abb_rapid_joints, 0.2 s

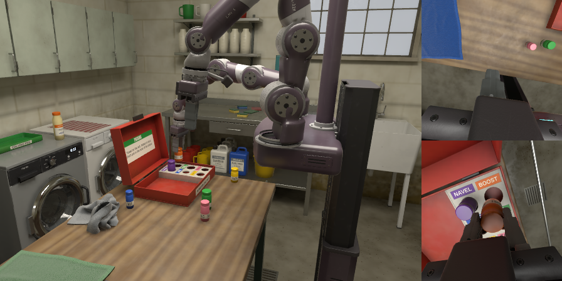R joints 12 81 -11 67 0 38 -2, 601 -302 137, 10 -2 -100, -18 -98 0, 36. L joints 19 -10 8 135 2 41 -20, 297 262 418, 10 1 -99, 0 -100 -1, 0. Torso joints 942. Base. Camera -22 1025 623, 31 -91 -29, -95 -32 1
T_ROB_R: MoveAbsJ [11.8,80.7,-11.2,67.1,0.0,37.6,-1.7], vmax, fine, tool0;
T_ROB_R: g_MoveTo 36.3;
T_ROB_L: MoveAbsJ [18.9,-9.7,8.2,134.9,2.3,41.0,-20.4], vmax, fine, tool0;
T_ROB_L: g_MoveTo 0.0;
Set_torso [941.8];
Set_base [0.0,0.0,0.0];

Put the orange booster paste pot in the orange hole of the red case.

T_ROB_R: MoveAbsJ [12.4,85.2,-11.8,60.9,0.6,39.2,-1.3], vmax, fine, tool0;
T_ROB_R: g_MoveTo 31.9;
T_ROB_L: MoveAbsJ [18.9,-9.8,8.2,134.9,2.2,41.0,-20.4], vmax, fine, tool0;
T_ROB_L: g_MoveTo 0.4;
Set_base [-0.1,0.0,0.0];
